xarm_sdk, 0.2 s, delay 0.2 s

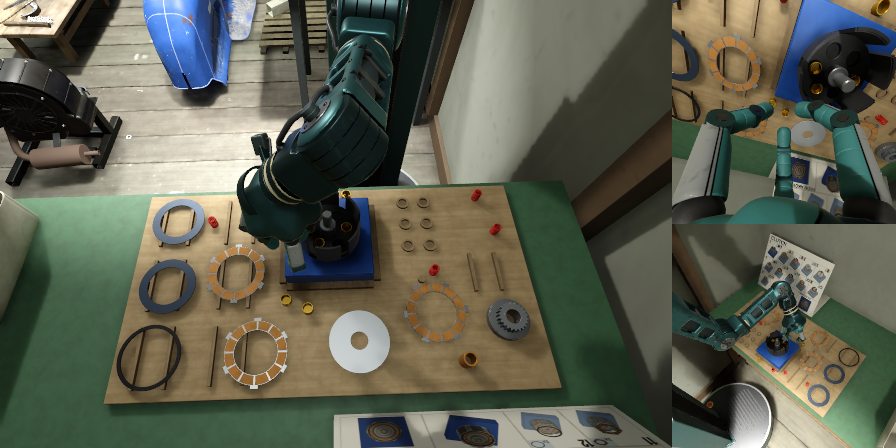R 471 -79 961, 4 -3 -100, 2 100 -3, 30, tips 0 -23 152, 20 12 153, -20 11 152. Base. Camera 679 30 1450, -46 -8 -89, -16 99 -1
arm.set_servo_cartesian([471.2, -78.8, 960.7, -178.4, 2.6, 178.8])
arm.set_gripper_position(172)
arm.move_thumb(0.0, -23.3, 152.4)
arm.move_index(20.3, 11.7, 152.8)
arm.move_middle(-19.9, 11.5, 152.4)
base.move(0.0, 0.0, 0.0)

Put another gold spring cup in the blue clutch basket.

arm.set_servo_cartesian([528.0, -86.5, 900.2, -181.9, 4.2, 167.4])
arm.set_gripper_position(174)
arm.move_thumb(0.0, -24.0, 152.4)
arm.move_index(20.2, 11.5, 152.3)
arm.move_middle(-20.0, 11.8, 152.5)
base.move(-0.1, 0.0, 0.0)
